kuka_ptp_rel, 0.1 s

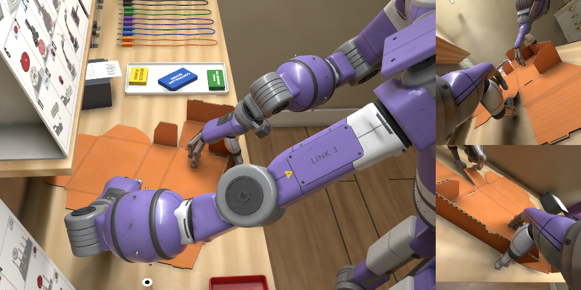R joints 40 27 -55 113 3 -80 57, 418 -55 17, -2 0 -100, 100 5 -2, 90, tips 15 -5 125, 21 99 126, 3 100 124, -12 99 122. L joints 67 22 -37 28 109 -82 -111, 540 146 29, 6 -47 -88, -2 88 -47, 12, tips 18 -27 106, 18 -65 107, 6 -43 74, -10 -40 66. Torso joints 481. Base. Camera 176 978 909, 18 -76 -62, -97 -26 4

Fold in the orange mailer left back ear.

R: PTP_REL {A1 0.05, A2 -0.03, A3 0.02, A4 -0.10, A5 0.06, A6 0.04, A7 -0.04}
R: GRIP(72.8)
R: SET_middle({middle_x 0.1, middle_y -1.0, middle_z -0.9})
L: PTP_REL {A1 -0.16, A2 0.77, A3 -1.44, A4 4.67, A5 -1.86, A6 1.53, A7 4.96}
L: GRIP(6.6)
L: SET_thumb({thumb_x 0.0, thumb_y -1.2, thumb_z -1.3})
